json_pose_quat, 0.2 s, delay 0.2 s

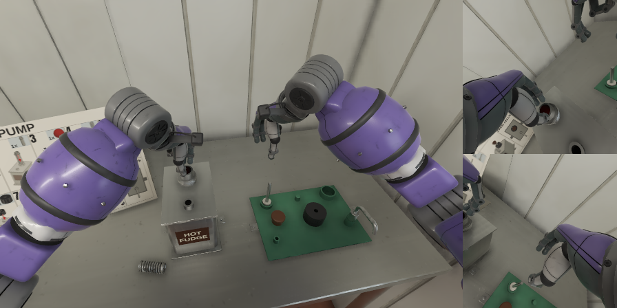R 497 -232 1069, -2 1 -100, 100 0 -2, 52, tips 15 13 124, 24 80 125, 6 80 125, -10 40 66. L 511 -33 1046, 0 0 -100, -93 36 0, 24, tips 15 -27 125, 23 -66 125, 6 -66 126, -10 -40 66. Base. Head -17 41. Camera 113 -25 1418, 72 -22 -66, -30 -96 0
{"right": {"position": [0.497, -0.232, 1.069], "rotation": [0.010, -0.707, -0.707, 0.006], "gripper": 0.052, "thumb": [0.015, 0.013, 0.124], "index": [0.024, 0.080, 0.125], "middle": [0.006, 0.080, 0.125], "ring": [-0.010, 0.040, 0.066]}, "left": {"position": [0.511, -0.033, 1.046], "rotation": [0.001, 0.564, -0.826, 0.001], "gripper": 0.024, "thumb": [0.015, -0.027, 0.125], "index": [0.023, -0.066, 0.125], "middle": [0.006, -0.066, 0.126], "ring": [-0.010, -0.040, 0.066]}, "base": [0.000, 0.000, 0.000], "head": [-0.301, 0.722]}

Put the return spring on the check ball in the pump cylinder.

{"right": {"thumb": [0.014, 0.013, 0.124]}, "left": {"position": [0.510, -0.032, 1.053], "gripper": 0.031, "thumb": [0.015, -0.022, 0.125], "index": [0.023, -0.072, 0.125], "middle": [0.006, -0.072, 0.126], "ring": [-0.010, -0.040, 0.065]}}
